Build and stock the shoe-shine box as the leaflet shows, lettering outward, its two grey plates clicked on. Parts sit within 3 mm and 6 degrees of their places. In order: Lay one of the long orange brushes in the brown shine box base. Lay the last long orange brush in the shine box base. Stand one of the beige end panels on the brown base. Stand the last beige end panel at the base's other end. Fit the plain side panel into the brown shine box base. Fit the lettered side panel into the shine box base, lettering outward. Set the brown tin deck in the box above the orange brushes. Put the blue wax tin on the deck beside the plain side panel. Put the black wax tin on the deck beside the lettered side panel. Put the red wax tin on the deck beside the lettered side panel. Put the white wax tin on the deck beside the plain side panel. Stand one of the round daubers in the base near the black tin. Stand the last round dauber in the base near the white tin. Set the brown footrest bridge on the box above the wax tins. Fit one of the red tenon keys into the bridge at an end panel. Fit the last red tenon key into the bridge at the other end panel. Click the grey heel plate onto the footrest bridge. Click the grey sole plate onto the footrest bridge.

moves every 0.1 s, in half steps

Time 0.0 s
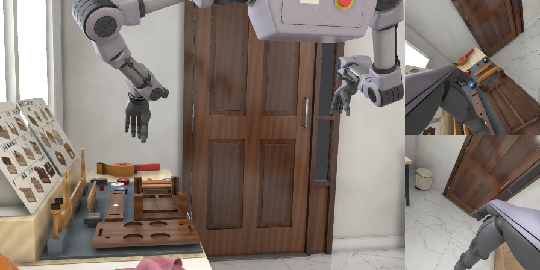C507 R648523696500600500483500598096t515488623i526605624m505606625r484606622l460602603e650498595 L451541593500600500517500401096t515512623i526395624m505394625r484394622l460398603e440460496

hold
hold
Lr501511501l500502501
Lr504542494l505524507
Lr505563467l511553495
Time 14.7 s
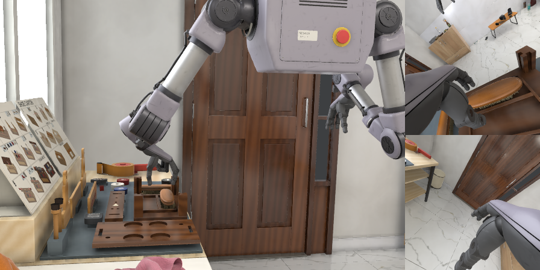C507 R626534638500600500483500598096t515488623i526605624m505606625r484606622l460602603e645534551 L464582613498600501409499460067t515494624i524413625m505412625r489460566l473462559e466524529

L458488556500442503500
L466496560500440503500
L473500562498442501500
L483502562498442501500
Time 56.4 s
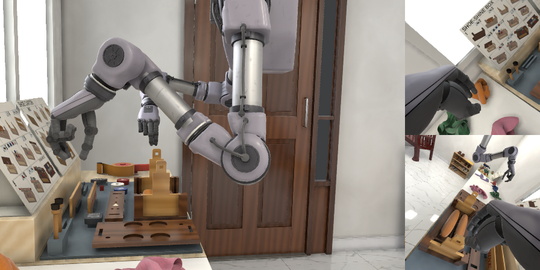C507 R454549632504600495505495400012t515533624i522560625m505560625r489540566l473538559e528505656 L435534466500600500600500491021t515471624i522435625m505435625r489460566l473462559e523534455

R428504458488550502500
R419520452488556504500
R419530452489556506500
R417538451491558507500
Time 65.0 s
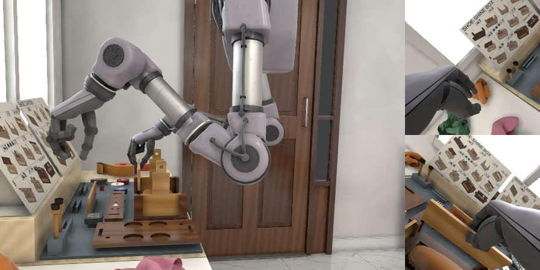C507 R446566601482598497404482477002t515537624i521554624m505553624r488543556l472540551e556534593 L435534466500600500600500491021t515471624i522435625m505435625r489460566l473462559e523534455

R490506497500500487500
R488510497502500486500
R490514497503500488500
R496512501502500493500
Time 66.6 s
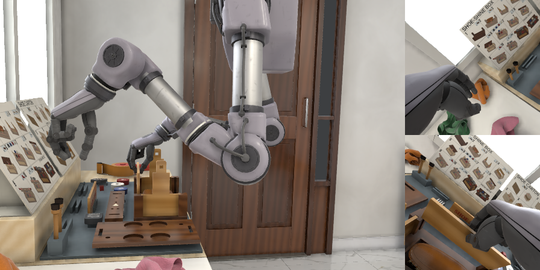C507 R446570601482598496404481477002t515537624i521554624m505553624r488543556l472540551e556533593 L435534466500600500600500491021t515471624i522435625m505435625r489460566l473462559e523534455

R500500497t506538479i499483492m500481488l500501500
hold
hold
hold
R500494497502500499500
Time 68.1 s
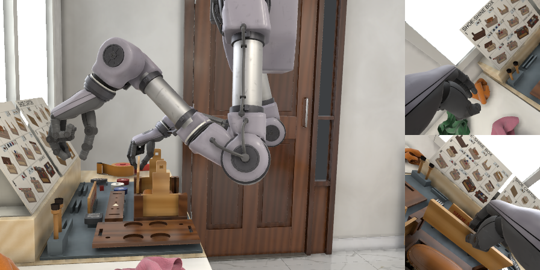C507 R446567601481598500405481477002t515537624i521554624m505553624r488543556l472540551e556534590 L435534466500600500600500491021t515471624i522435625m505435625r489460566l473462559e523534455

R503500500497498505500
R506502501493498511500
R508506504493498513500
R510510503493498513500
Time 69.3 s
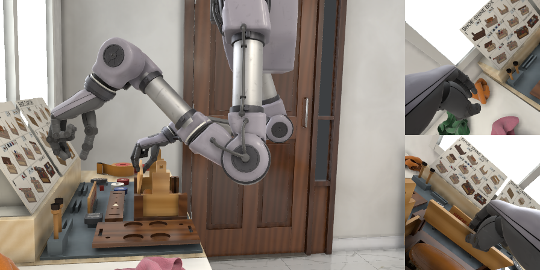C507 R448569601473596494407472476002t515537624i521554624m505553624r488543556l472540551e563531597 L435534466500600500600500491021t515471624i522435625m505435625r489460566l473462559e523534455

R489502499502500486500
R485504497502500483500
R489504499501500489500
hold
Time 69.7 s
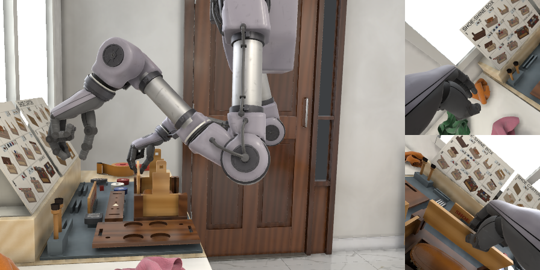C507 R446570600481598495405481476002t515537624i521554624m505553624r488543556l472540551e557533595 L435534466500600500600500491021t515471624i522435625m505435625r489460566l473462559e523534455

hold
hold
R499498498
hold
hold
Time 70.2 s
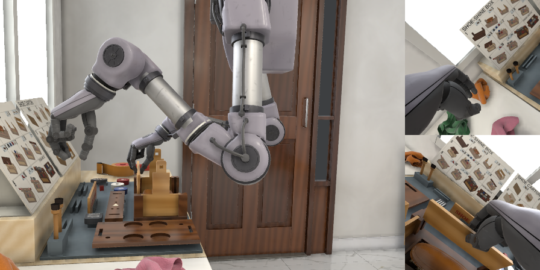C507 R446570600482598495405481476002t515537624i521554624m505553624r488543556l472540551e556533595 L435534466500600500600500491021t515471624i522435625m505435625r489460566l473462559e523534455

R500510500
R500524500
R500542500
R499556498
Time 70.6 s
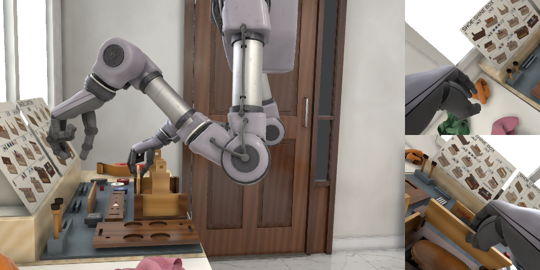C507 R446574601482598495405481476002t515537624i521554624m505553624r488543556l472540551e556533594 L435534466500600500600500491021t515471624i522435625m505435625r489460566l473462559e523534455

R499554498
R500546500
R500532500
R500520500
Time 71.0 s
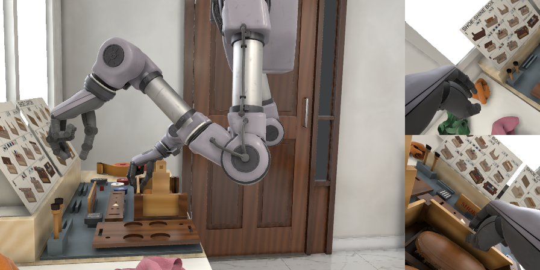C507 R446585600482598495405481476002t515537624i521554624m505553624r488543556l472540551e556534593 L435534466500600500600500491021t515471624i522435625m505435625r489460566l473462559e523534455

hold
R500502500
hold
hold
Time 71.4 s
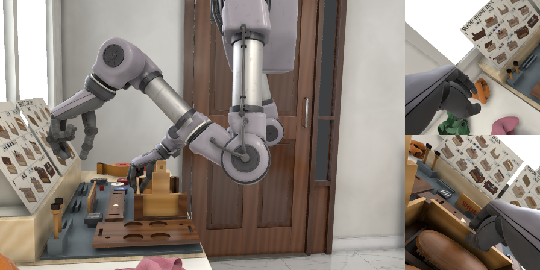C507 R446586601482598495405481476002t515537624i521554625m505553624r488543556l472540551e555534593 L435534466500600500600500491021t515471624i522435625m505435625r489460566l473462559e523534455

Rt502521492i499491497m500490495
Rt500501500i500499500m500499500
R500500500t500499500i500501500m500501500
hold
Rt500500499i500501499m500501499
hold
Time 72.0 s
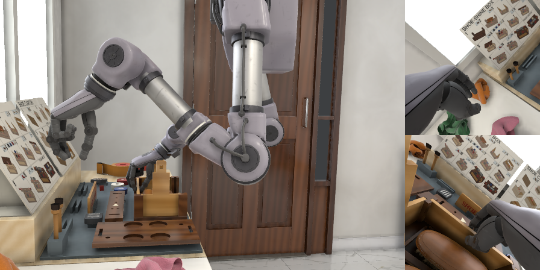C507 R446586601482598495405481476007t515534624i521556624m505555624r488543556l472540551e555534593 L435534466500600500600500491021t515471624i522435625m505435625r489460566l473462559e523534455

Rt500496500i500505500m500505500
Rt500494500i501508501m500508501r500498505l500499504
Rt500498500i500504501m500504501r500499505
R502494499t500498501i500504501m500505501r500500506l500499504
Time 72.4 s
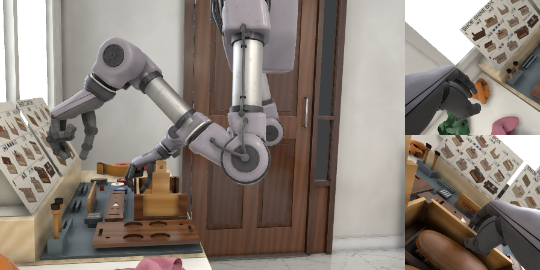C507 R446586600482598495405481476017t515530624i522563625m505562625r488541560l472539554e555534593 L435534466500600500600500491021t515471624i522435625m505435625r489460566l473462559e523534455

R502484499t500495500i501506500m500506500r500499505l500499504
R500464500t500492500i501509500m500510500r500499505l500499504
R496444501t500492500m500508500r500499503l500499503
R478446502503500498500i500504500l500499502
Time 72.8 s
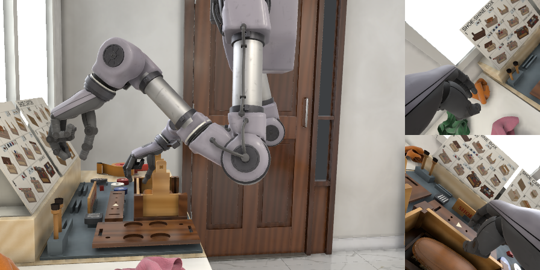C507 R446578600481598495405481476032t515523624i523571625m505571625r489540565l473538558e556533593 L435534466500600500600500491021t515471624i522435625m505435625r489460566l473462559e523534455

R456460499502502493500
R429480495503504490500i500501500
R408498494503504488500
R397508493503506488500
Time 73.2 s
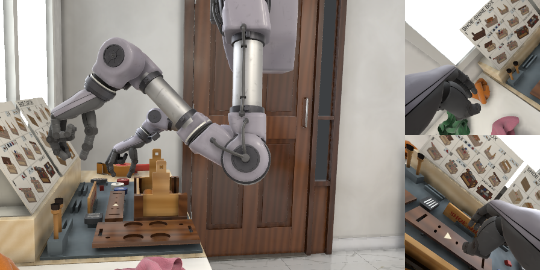C507 R429574600489599497403489478037t515521624i523572625m505572625r489540566l473538559e538537589 L435534466499600500600500491021t515471624i522435625m505435625r489460566l473462559e523534455

R397512493503506488500
R403514493503506488500
R417514495504504489500
R439510497504502492500
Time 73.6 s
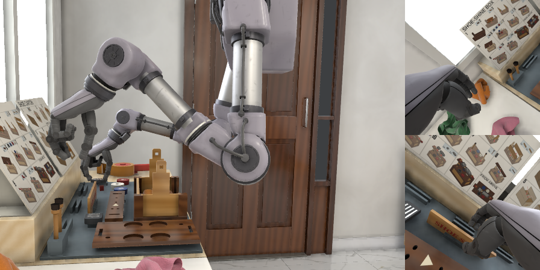C507 R410577599499600500402499482037t515521624i523572625m505572625r489540566l473538559e514536586 L435534466499600500600501491021t515471624i522435625m505435625r489460566l473462559e523534455

R463506499501502494500
R483504498
hold
hold
hold
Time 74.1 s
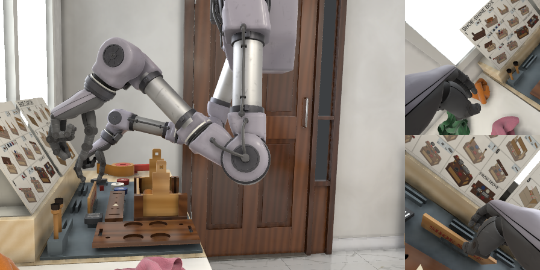C507 R406578599500600500402500482037t515521624i523572625m505572625r489540566l473538559e507534586 L435534466500600500600500491021t515471624i522435625m505435625r489460566l473462559e523534455

hold
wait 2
R500506500t500503500i500497500m500498500
R498514501t500506500i500495500m500495500
R498526501i500495500
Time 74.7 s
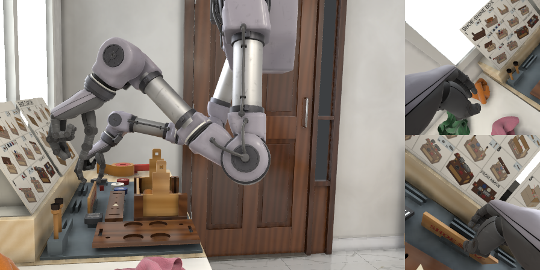C507 R406579599500600500402500482032t515523624i523570625m505570625r489540566l473538559e507534586 L435534466500600500600500491021t515471624i522435625m505435625r489460566l473462559e523534455

R498532501500502500500t500505500i500495500m500495500
R500536500t500504500i500495500m500495500
R500532500t500504500i500495500m500495500
R500526500t500504500i499495500m500495500
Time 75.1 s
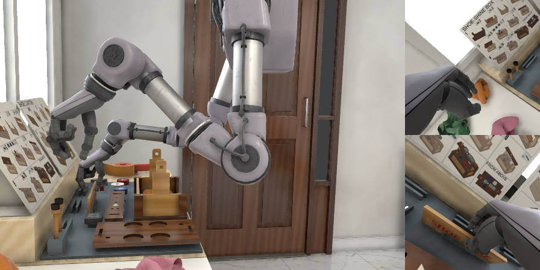C507 R406587599501600500401500483018t515530624i522563625m505563625r489540566l473538559e507534586 L435534466500600500600500491021t515471624i522435625m505435625r489460566l473462559e523534455

R500518500t500504500i499495500m500495500
R500514500t500504500i499495500m500495500
R500508500t500505500i499494500m500495500
Rt500505500i499494500m500495500
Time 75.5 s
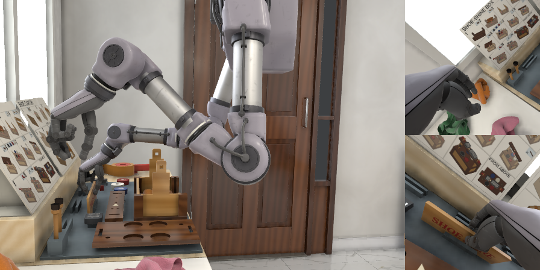C507 R406590599500600500401500483007t515535625i521556626m505557625r489540566l473538559e507534586 L435534466500600500600500491021t515471624i522435625m505435625r489460566l473462559e523534455

Rt500505500i499494500m500495500
Rt500500499i500499500m500497500
Rt501516494i499491496m500494496r500500499l500500499
Rt504532485i499484492m500487492r500500497l500500497
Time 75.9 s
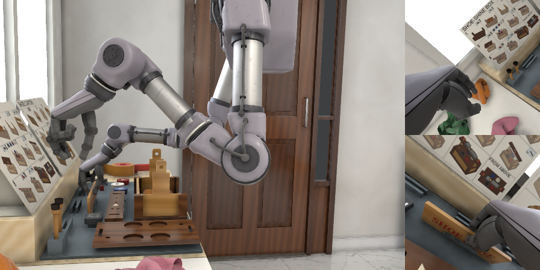C507 R406590599500600500401500483003t515536624i521554626m505554625r489540565l473538559e507534586 L435534466500600500600500491021t515471624i522435625m505435625r489460566l473462559e523534455

Rt506541477i498479489m500482489
Rt506540478r500500497l500500498
Rr500500497l500500498
R500498500l500500498
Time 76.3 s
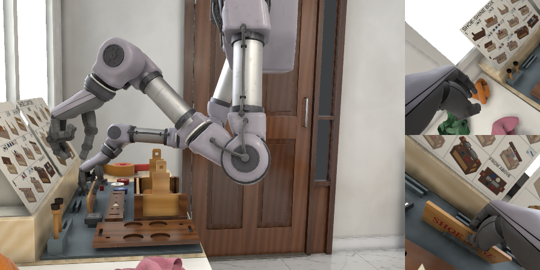C507 R406590599500600500401500483001t514538624i521554625m505554625r489540561l473538555e507534586 L435534466500600500600500491021t515471624i522435625m505435625r489460566l473462559e523534455

R500490500t507538479i498478489m500482489r500500497l500500498
R501476502
R501452502r500501497l500501498
R505430503500502500500
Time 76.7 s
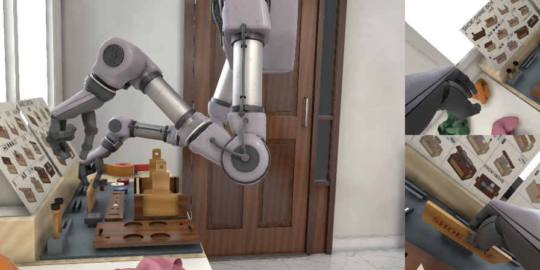C507 R406582599500600500401500483001t515538624i521554625m505554625r488541558l473538553e508534586 L435534466500600500600500491021t515471624i522435625m505435625r489460566l473462559e523534455

R513414510500506500500
R521404514501508502500r500501499l500501498
R527400517500510500500
R529402520500510500500
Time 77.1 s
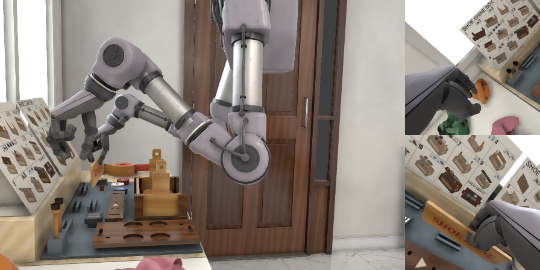C507 R411561602499600500401499490001t515538624i521554625m505554625r488542556l472539551e510535586 L435534466500600500600500491021t515471624i522435625m505435625r489460566l473462559e523534454

R530400522500512500500
R530404522498512501500
R528416519498510501500
R525428518500510500500
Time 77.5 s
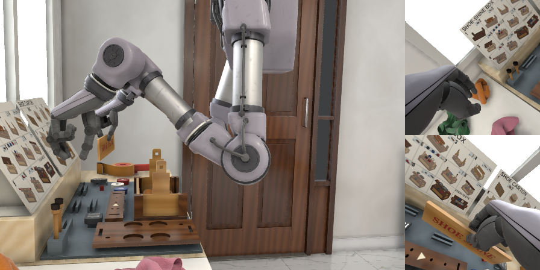C507 R418542606497600500400497498001t515538624i521554625m505554625r488542556l472539551e510535589 L435534466500600500600500491021t515471624i522435625m505435625r489460566l473462559e523534454

R517448512
R509468508500504500500
R504486505
hold
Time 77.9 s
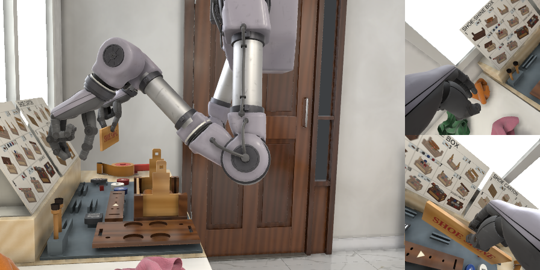C507 R420536608497600500400497501001t515538624i521554625m505554625r488542556l472539551e508534590 L435534466500600500600500491021t515471624i522435625m505435625r489460566l473462559e523534455

hold
R500500500
B499500500
B494498503
B484495508
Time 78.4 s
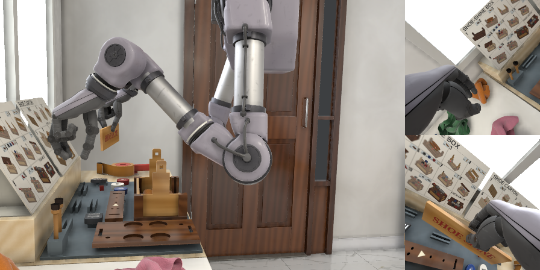C507 R421536607497600500400497500001t515538624i521554625m505554625r488542556l472539551e509534591 L436534466499600500600501492021t515471624i522435625m505435625r489460566l473462559e524534455

B473491514
B462488520
B454485524
B446482528
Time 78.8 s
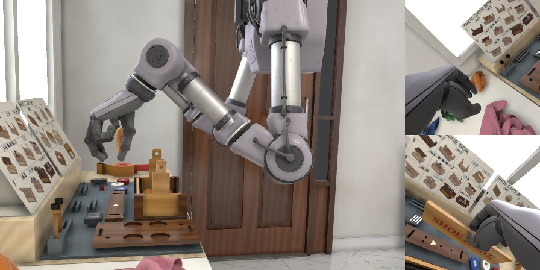C507 R432536605498600500400498495001t515538624i521554625m505554625r488542556l472539551e521534593 L455534464500600500600500497021t515471624i522435625m505435625r489460566l473462559e544534458

B442480530
B439479532
B438479533
B439479532
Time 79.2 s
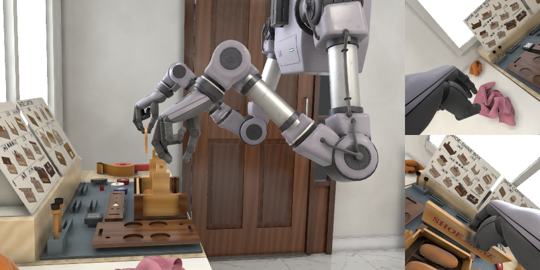C507 R455536601498600499401498484001t515538624i521554625m505554625r488542556l472539551e542534598 L493534464500600500600500508021t515471624i522435625m505435625r489460566l473462559e578534466

B443480530
B450483526
B458486522
B466489518
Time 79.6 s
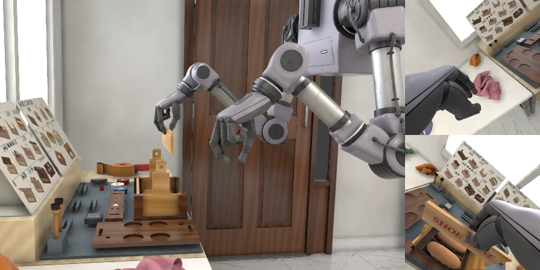C507 R472536601498600499403498477001t515538624i521554625m505554625r488542556l472539551e560534605 L520534467500600500599500515021t515471624i522435625m505435625r489460566l473462559e607534476

B476492512
B488496506
hold
hold
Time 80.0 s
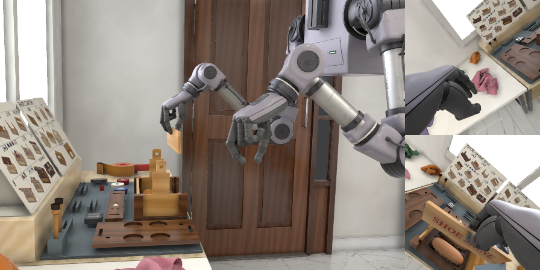C507 R475536601498600499403497475001t515538624i521554625m505554625r488542556l472539551e565534607 L526534468499600500599501517021t515471624i522435625m505435625r489460566l473462559e615534480

hold
hold
Rt508538479r500501499l500501500
hold
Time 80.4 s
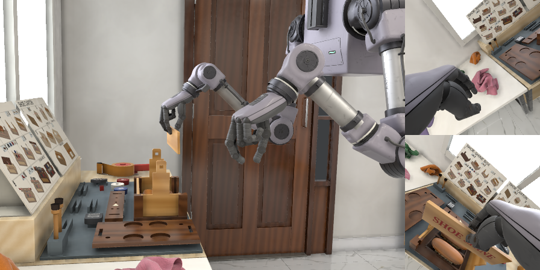C507 R475536601498600499403498475001t515537624i521554625m505554625r488543556l472540551e565534607 L526534468500600500599500517021t515471624i522435625m505435625r489460566l473462559e614534479

hold
R502508503
R504522505500502500500
R509542508500504500500
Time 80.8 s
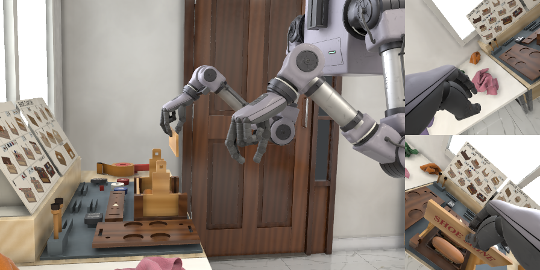C507 R475538602498600499403497476001t516537624i521554625m505554624r488543556l472540551e566535608 L526534468500600500599500517021t515471624i522435625m505435625r489460566l473462559e614534479

R514560512500506500500
R517576518500508500500
R518586519500508503500
R515580516500506503500
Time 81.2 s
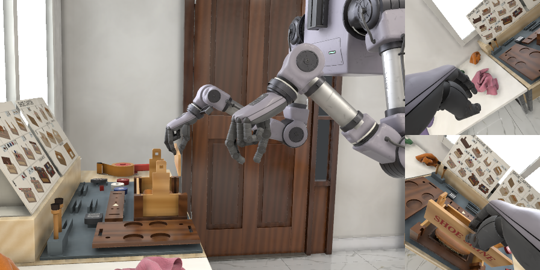C507 R479556605497600499402497481001t516537624i521554626m505553624r488543555l472540551e578537612 L526534468500600500599500517021t515471624i522435625m505435625r489460566l473462559e614534479

R512568511500504500500
R505548506
R504528502
R503512500
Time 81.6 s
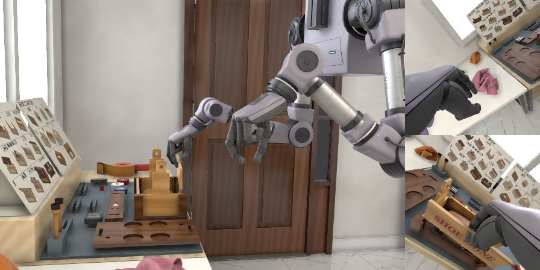C507 R481565607497600499402497483001t516537624i521554626m505553624r488543555l472540551e584537614 L526534468500600500599500517021t515471624i522435625m505435625r489460566l473462559e614534479

R500504500
hold
hold
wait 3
R494502499499498496500
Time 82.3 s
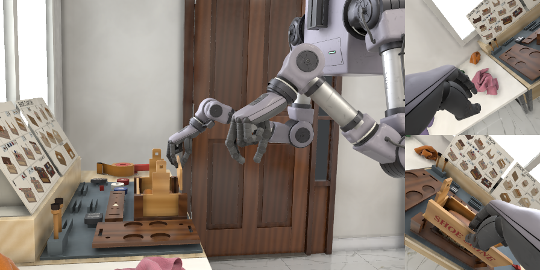C507 R481566607497600499402497483001t516537624i521554626m505553624r488543555l472540551e584537614 L526534468500600500599500517021t515471624i522435625m505435625r489460566l473462559e614534479

R489506499500494490500
R487508500501492489500
R490512500501492489500
R496512501
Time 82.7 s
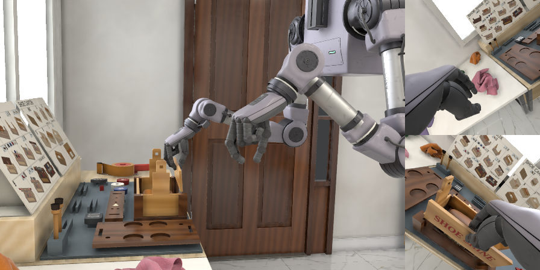C507 R479567606504600499402504478001t516537624i521554626m505553624r488543555l472540551e578537615 L526534468500600500599500517021t515471624i522435625m505435625r489460566l473462559e614534479

R500508500
R500504500
R497502500
R494500499
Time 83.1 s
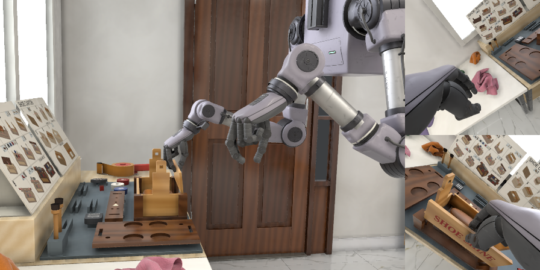C507 R479569606506600499403506477001t516537624i521554625m505554624r488543555l472540551e577537615 L526534468500600500599500517021t515471624i522435625m505435625r489460566l473462559e614534479

R494502499
R499502498498500504500
R504502499499500508500t505538479i498477488m500483490
R511504501498500514500
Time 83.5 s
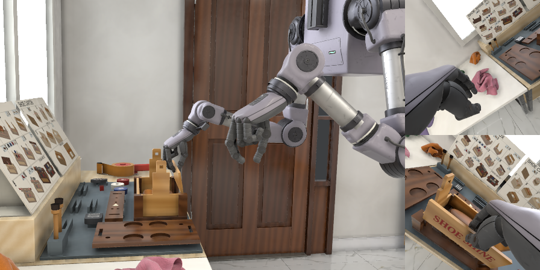C507 R478569606504600499403504477001t516538624i521554626m505554625r488543555l472540551e579537615 L526534468500600500599500517021t515471624i522435625m505435625r489460566l473462559e614534479

R515506503497500515500
R512504503497500510500
hold
hold
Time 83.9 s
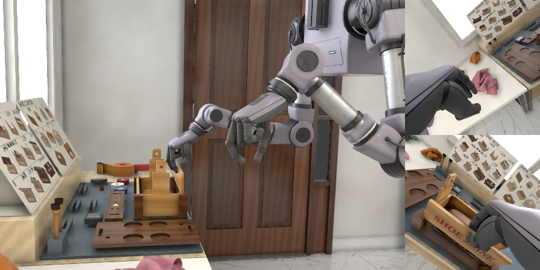C507 R480570607496600498403495477001t515538624i521554626m505554625r488543555l472540551e585537617 L526534468500600500599500517021t515471624i522435625m505435625r489460566l473462559e614534479

hold
hold
R500510500
R500524500
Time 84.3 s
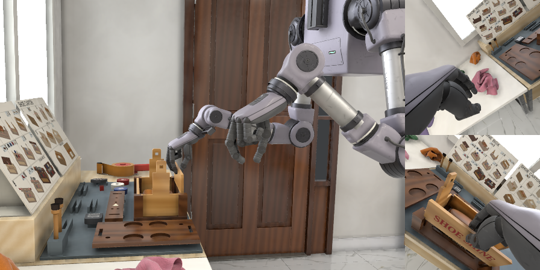C507 R480572607496600498403495477001t515538624i521554626m505554625r488543555l472540551e585537617 L526534468500600500599500517021t515471624i522435625m505435625r489460566l473462559e614534479

R500544500
R500556500
R502552499
R500544500
